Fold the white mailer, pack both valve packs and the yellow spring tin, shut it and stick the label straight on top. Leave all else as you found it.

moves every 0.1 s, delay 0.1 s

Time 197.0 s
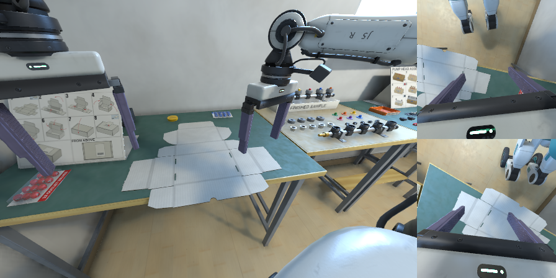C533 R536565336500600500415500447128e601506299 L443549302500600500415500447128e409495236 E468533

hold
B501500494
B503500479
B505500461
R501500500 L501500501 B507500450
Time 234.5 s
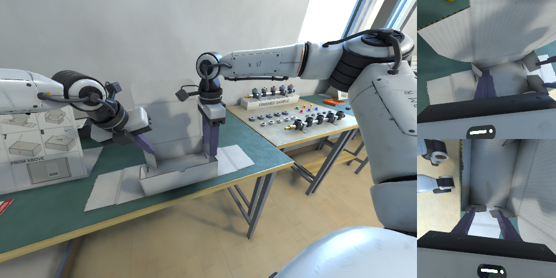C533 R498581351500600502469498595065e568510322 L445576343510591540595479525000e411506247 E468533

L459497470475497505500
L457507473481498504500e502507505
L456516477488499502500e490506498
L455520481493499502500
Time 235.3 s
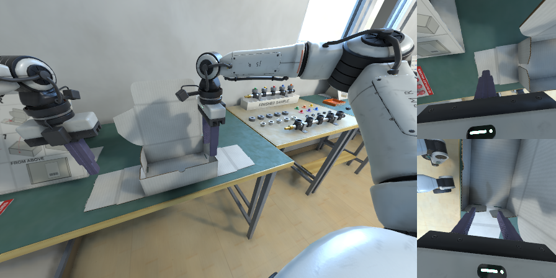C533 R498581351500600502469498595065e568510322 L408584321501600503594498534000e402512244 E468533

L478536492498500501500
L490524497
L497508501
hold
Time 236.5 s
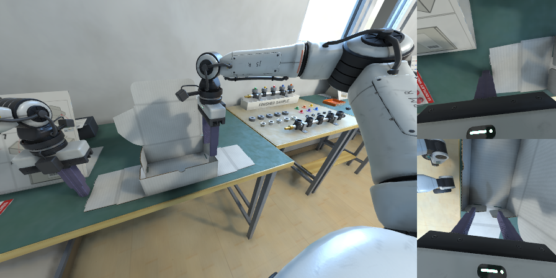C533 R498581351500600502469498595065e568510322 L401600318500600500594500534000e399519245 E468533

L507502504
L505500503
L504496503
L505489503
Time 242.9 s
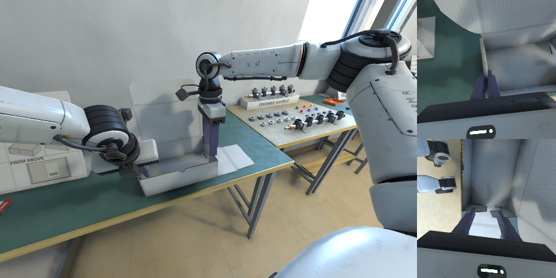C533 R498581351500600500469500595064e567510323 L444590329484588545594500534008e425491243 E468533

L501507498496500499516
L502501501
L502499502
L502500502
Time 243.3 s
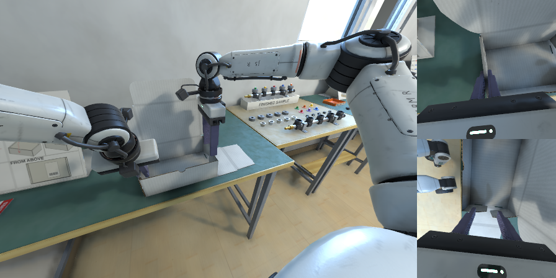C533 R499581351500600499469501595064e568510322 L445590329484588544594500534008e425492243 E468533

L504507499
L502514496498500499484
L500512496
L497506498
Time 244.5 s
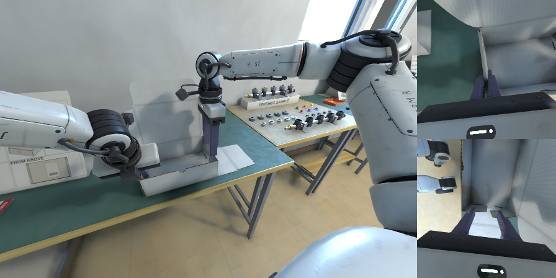C533 R499581351500600499469501595064e567510322 L445593327485589542594500534009e425493244 E468533

L501502501500500500500
hold
hold
hold
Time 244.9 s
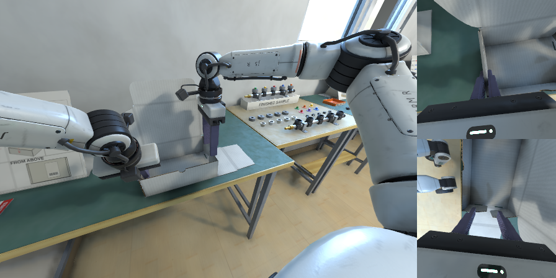C533 R499581351500600499469501595064e567510322 L445593327484589542594500534009e425493244 E468533

R495497502503492502470
R488482501505484505462e504492495
R479479499508474509500
R474486496510467511460
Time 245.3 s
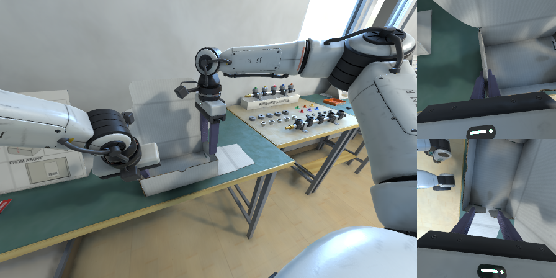C533 R495576350495600504453494588051e569508320 L445593327484589542594500534009e425492243 E468533

R472494496510464512479
R471496496510464512491
R471496495510464512500e510510502
R471496494510463512495
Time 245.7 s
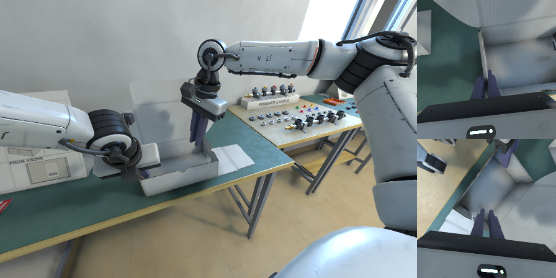C533 R482573348473596511417471549013e574512321 L445594327484589542594500534009e425492243 E468533

R472496493510463512500
R471496492510464512493
R468496491510464512500
R465499491509466512500e490513508
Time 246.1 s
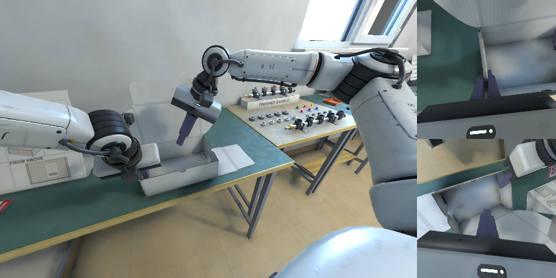C533 R469570345452588504413452493000e574520324 L445594327484589542594500534009e425492243 E468533

R460506492507476509500
R455513494504488504500
R453518495502495502500
R457519496
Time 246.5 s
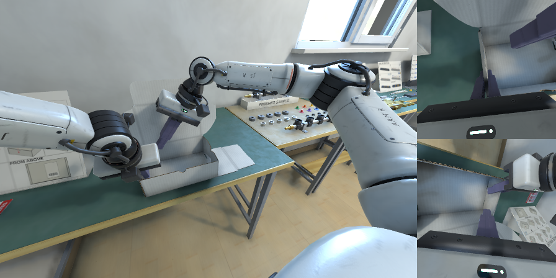C533 R451574341443582494425446463000e560523328 L446594327484589542594500534009e426492243 E468533

R475517498 L500503501
R492515500500501500500 L500506501
R501516501 L500508501
R502522501 L501510501
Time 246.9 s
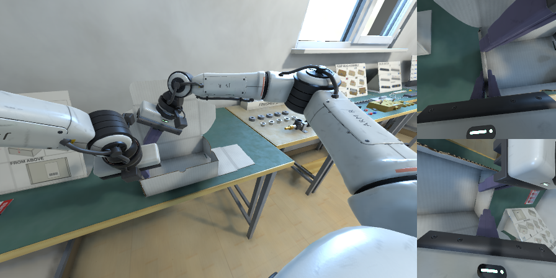C533 R441579341442581494426444462000e554525330 L445594327484589542594500535009e425493244 E468533

R502528501 L501512501e497507504
R502533501e497506501 L501514501e495509505
R502534501
hold
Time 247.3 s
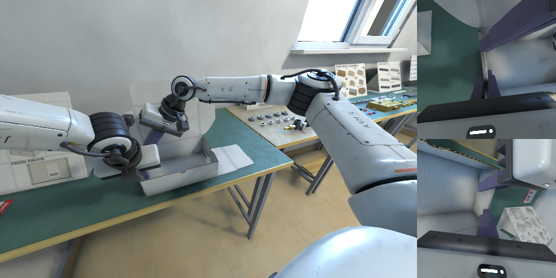C533 R441579342438579495428441462000e555526331 L445594328484589543594500535009e423494245 E468533

hold
hold
hold
hold
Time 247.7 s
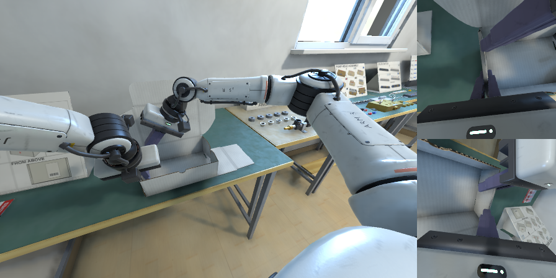C533 R441580342438579494428441462000e556526331 L445594328484589544594500535009e423494245 E468533

hold
hold
hold
hold
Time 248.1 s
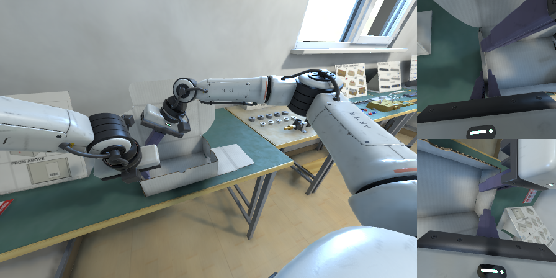C533 R441580342439579494428441462000e556526331 L445594328484589544594500535009e423494245 E468533

hold
hold
hold
hold
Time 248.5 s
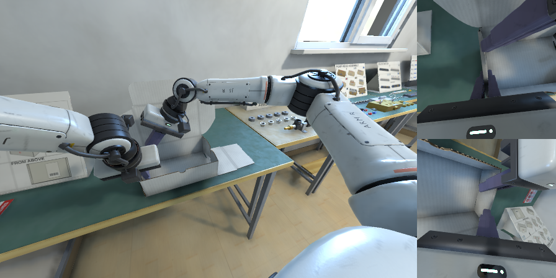C533 R441580342439579494428441462000e556526331 L445594328484589544594500535009e423494245 E468533

hold
R501530500
R501531500
hold
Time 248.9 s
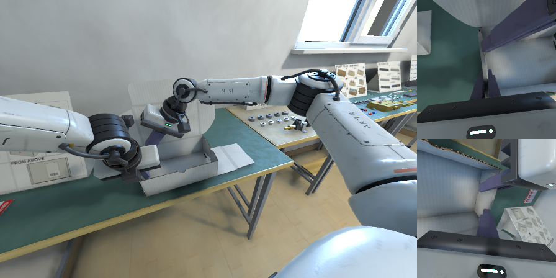C533 R441581342439579494428441462000e556526331 L445594328484589544594500535009e423494245 E468533

hold
hold
hold
R501532500
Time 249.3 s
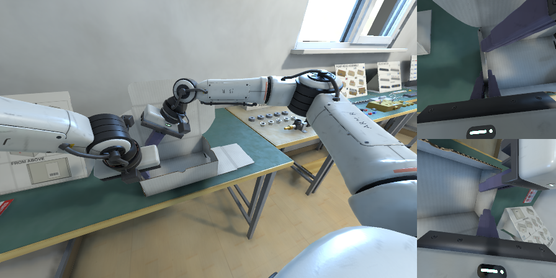C533 R441581342438579494428441462000e556526331 L445595328484589544594500535009e423494245 E468533

R501533500
hold
hold
hold
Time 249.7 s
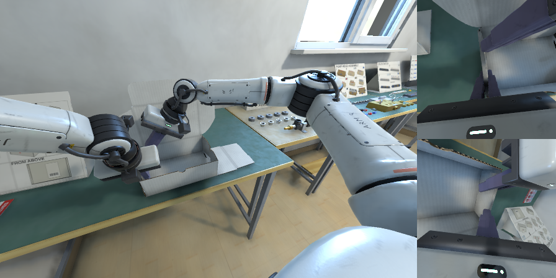C533 R441581342438578494429441462000e556527331 L445595328484589544594499535009e423494245 E468533

hold
hold
R501535500
R501537500
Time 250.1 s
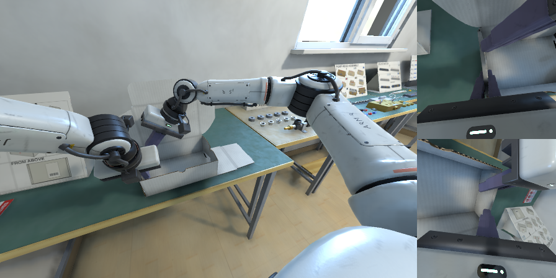C533 R441581342438578494429441462000e556527331 L445595328484589544594499535009e423494245 E468533

hold
R502537500
hold
hold
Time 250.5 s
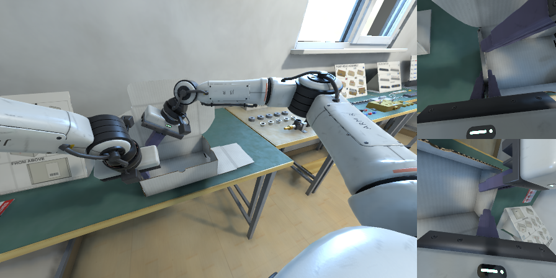C533 R441581342437578494429440462000e556527331 L445595328485589544594499535009e423494245 E468533

hold
hold
R502538500
R502539500
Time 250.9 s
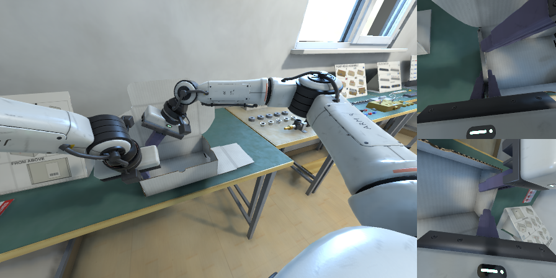C533 R441581342437578494429440462000e556527331 L445595328484589544594499535009e423494245 E468533

hold
hold
hold
hold
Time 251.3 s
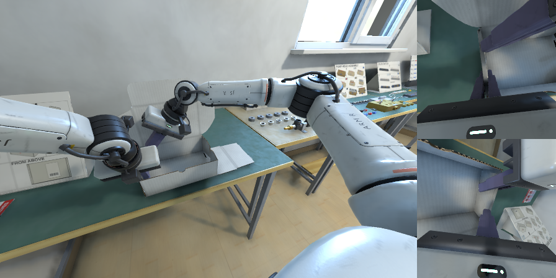C533 R441581342437578494429440462000e556527331 L445595328484589544594499535009e423494245 E468533

R502539500 L502510501498501500495
L502510501498501500495
L502510500498500500495
hold
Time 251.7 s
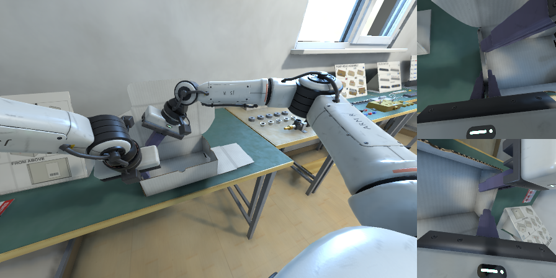C533 R441581342437578494429440462000e556527331 L445595328485589544594499535009e423494245 E468533

hold
hold
hold
L502510501498501500500
R502539500 L502511501
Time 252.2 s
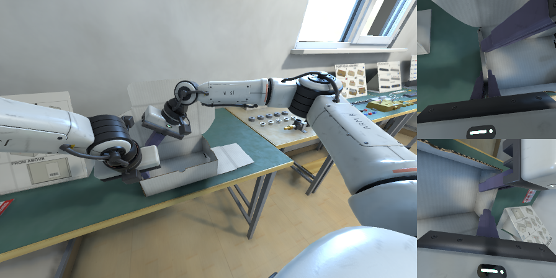C533 R441581342437578494429440462000e556527331 L445595328484589544594499535009e423494245 E468533

L502513500
L502515500
hold
hold
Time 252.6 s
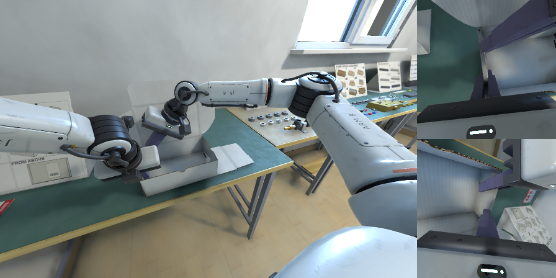C533 R441581342437577494429440462000e556528331 L445595328484589544594499535009e423495245 E468533

hold
R502529500 L501511501
R501518500 L501508501
R501508500 L500505501
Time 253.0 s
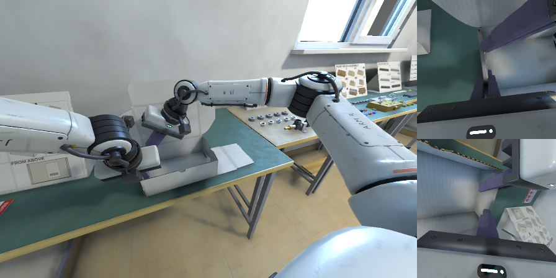C533 R442581341439579494428442463000e556527330 L445595327484589543594500535009e423494245 E468533

R500498499 L499502501498501500521
R498488499
R498480499
R500487500
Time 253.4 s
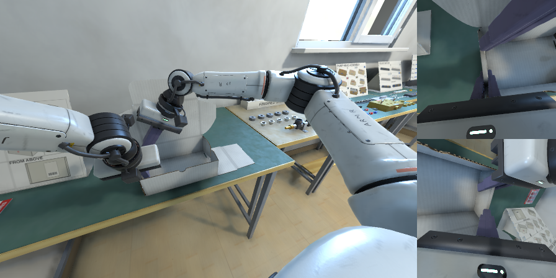C533 R442575341443582494426445462000e554523329 L445594327484589543594500534009e424494244 E468533

hold
L500501500
R501500500
hold
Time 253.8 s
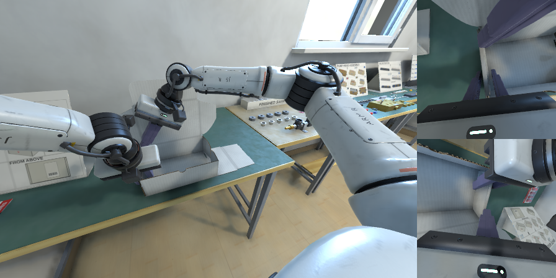C533 R442575340443582494425445462000e554523329 L445595327484589542594500534030e423494244 E468533

hold
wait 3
L500501499
hold
hold
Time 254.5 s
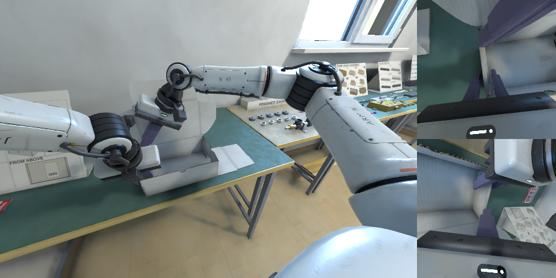C533 R442575340443582494425445462000e554523329 L445595327484589542594500534030e423494244 E468533

hold
R519495507500500498500e513495498 L500500500500499500470
R538489513500500496500e526493496
R547490515500501493500
R549498514501501489500
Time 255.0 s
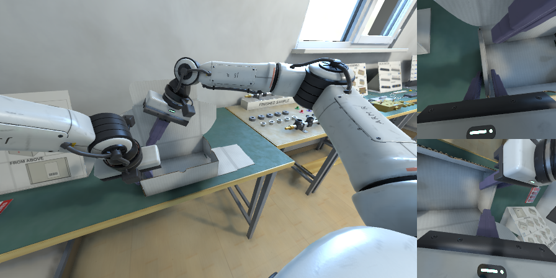C533 R453572344446584495423448463000e562521327 L445595327484589542594500535009e424494244 E468533

R550501514501500487500
R551502514501501487500
R551502514501501487500e515494494 L500506501
R551501514500501486500e512493494 L500510500
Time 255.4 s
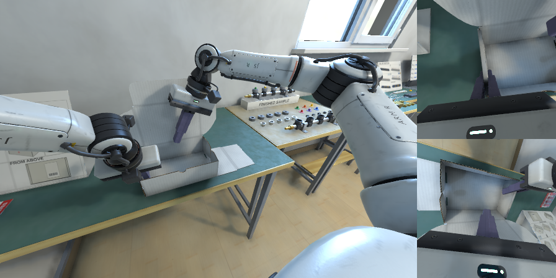C533 R475571351462592497414464463000e571519325 L445595327484589542594500535009e424494244 E468533

R551501514500501486500e511495495
R551503515501501486500e512497495 L500511500
R550505515501501487500e513500495
R549508515500501489500e514502495
